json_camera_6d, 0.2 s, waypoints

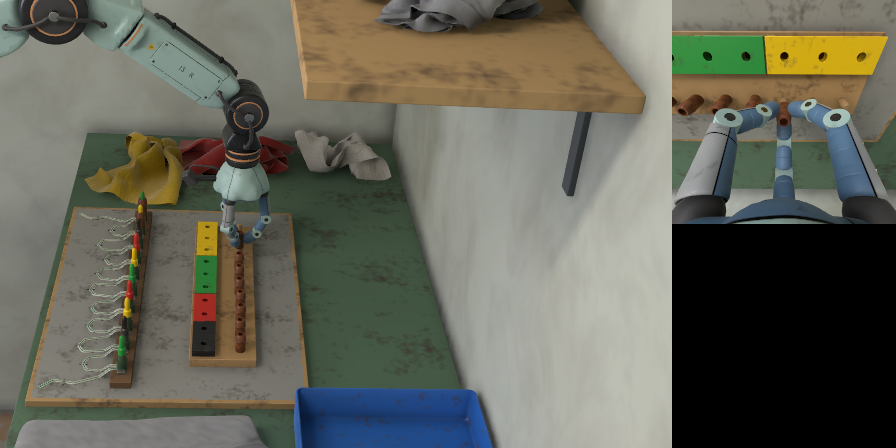R -172 22 1925, -8 86 50, 42 -42 80, 11, tips 0 -14 146, 12 6 146, -11 7 145. Base. Camera 1861, 8 -86 -50
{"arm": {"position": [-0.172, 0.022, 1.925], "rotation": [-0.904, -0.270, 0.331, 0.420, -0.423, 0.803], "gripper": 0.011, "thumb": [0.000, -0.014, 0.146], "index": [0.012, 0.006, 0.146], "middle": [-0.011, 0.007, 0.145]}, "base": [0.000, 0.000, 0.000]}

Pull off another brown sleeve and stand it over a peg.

{"arm": {"position": [-0.173, 0.032, 1.931], "rotation": [-0.904, -0.269, 0.332, 0.420, -0.424, 0.802], "gripper": 0.000, "thumb": [0.000, -0.005, 0.141], "index": [0.001, -0.002, 0.139], "middle": [-0.002, 0.002, 0.140]}, "base": [0.000, 0.000, 0.000]}
